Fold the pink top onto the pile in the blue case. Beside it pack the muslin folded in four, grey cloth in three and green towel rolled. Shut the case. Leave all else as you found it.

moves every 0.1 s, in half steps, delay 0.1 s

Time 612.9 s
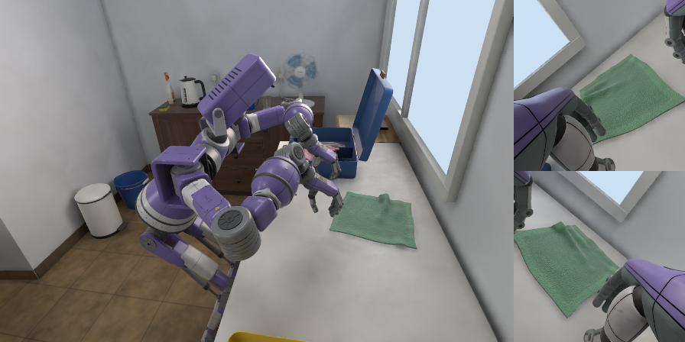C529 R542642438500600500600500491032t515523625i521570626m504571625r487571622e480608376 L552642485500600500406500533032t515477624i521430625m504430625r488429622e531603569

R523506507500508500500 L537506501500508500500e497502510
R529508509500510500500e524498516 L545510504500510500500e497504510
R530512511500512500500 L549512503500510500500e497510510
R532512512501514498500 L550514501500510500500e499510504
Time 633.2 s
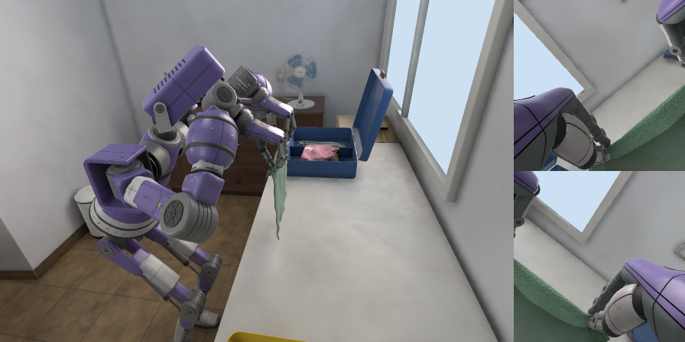C529 R505591424512599497599488489000t516540625i522553626m502549625r487547621e456593373 L514591467513599497406513532000t514464625i521448626m501450625r487453622e499589537

hold
hold
hold
hold
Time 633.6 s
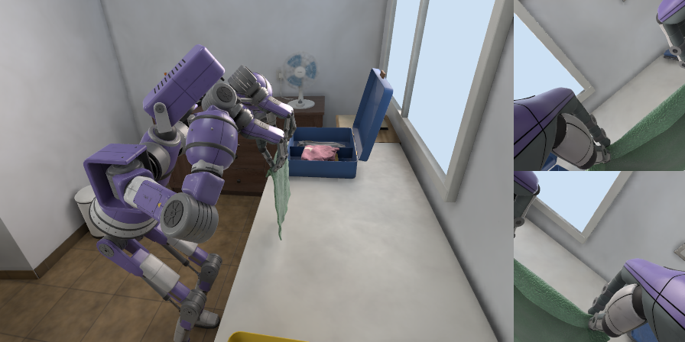C529 R505591424512599497599488489000t516540625i522553626m502549625r487547621e456593373 L514591467513599497406513532000t514464625i521448626m501450625r487453622e499589537

hold
hold
hold
hold
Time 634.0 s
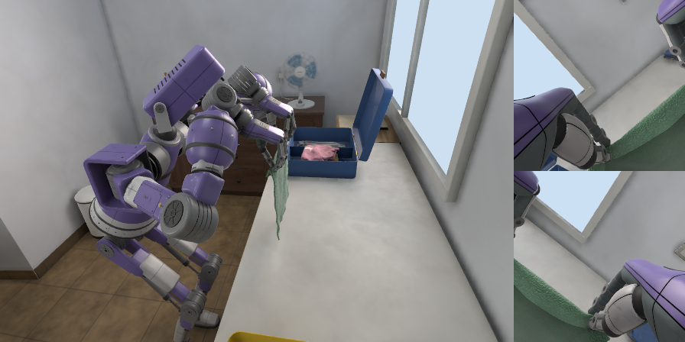C529 R505591424512599497599488489000t516540625i522553626m502549625r487547621e456593373 L514591467513599497406513532000t514464625i521448626m501450625r487453622e499589537

hold
hold
hold
hold
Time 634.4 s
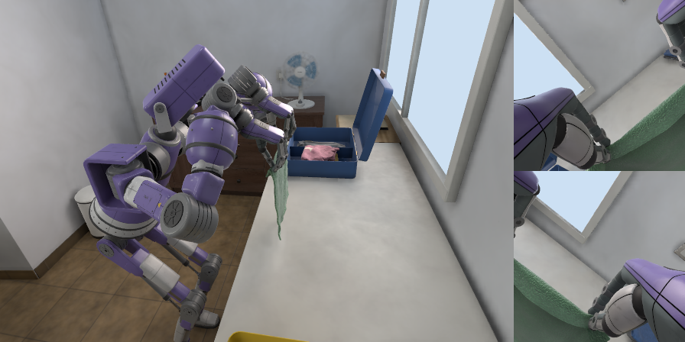C529 R505591424512599497599488489000t516540625i522553626m502549625r487547621e456593373 L514591467513599497406513532000t514464625i521448626m501450625r487453622e499589537

hold
hold
hold
hold
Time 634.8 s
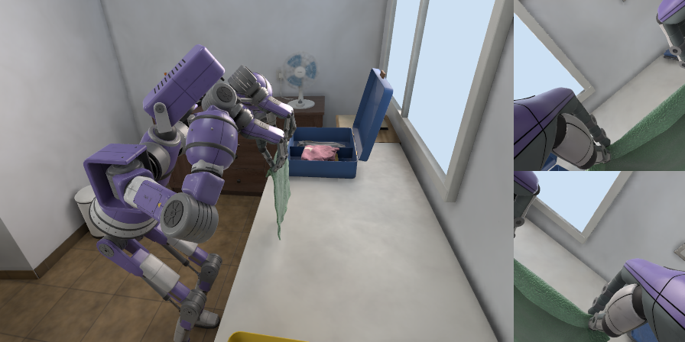C529 R505591424512599497599488489000t516540625i522553626m502549625r487547621e456593373 L514591467513599497406513532000t514464625i521448626m501450625r487453622e499589537

R497516501e490502491 L497516501e498498514
R496534501e479502479 L497534503501500503500e492498525
R496550501501498503500e472502475 L497548503e489498534
R500556500e467500471 L499556502501500504500e489498534
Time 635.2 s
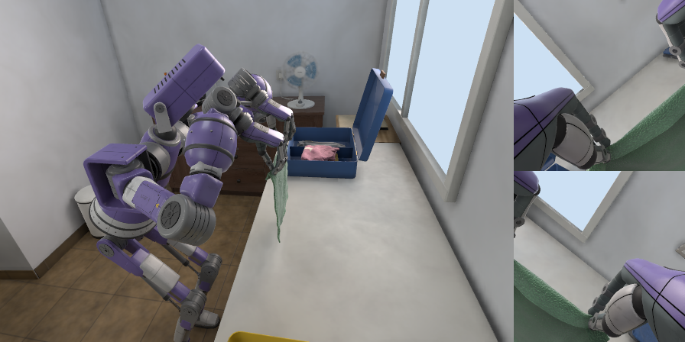C529 R504596425512599497599488489000t516540625i522553626m502549625r487547621e453594369 L513596467512599498406512532000t514464625i521448626m501450625r487453622e498589541

R514556496e472502477 L515554498e490498531
R530548492e487512490 L531546495e497508518
R543540490e497516497 L545538491
R552532489e505518504 L552534489
